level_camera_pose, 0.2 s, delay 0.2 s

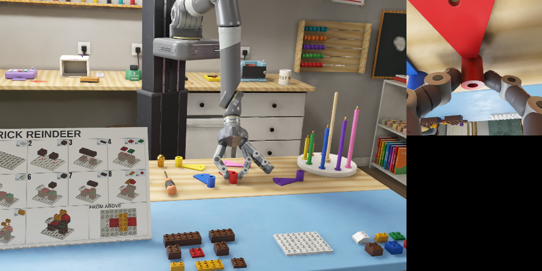R 136 555 1397, 6 84 -55, 100 -7 0, 24, tips 0 -27 176, 30 124 157, 0 20 178, -30 124 157. Base. Camera 1311, 1 29 96, 100 -5 0
R534639599506584445600493500024t500500500i500500500m500500500r500500500 B500500500

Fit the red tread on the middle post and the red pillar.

R534639599506584445600493500005t500517494i500492507m500472487r500492507
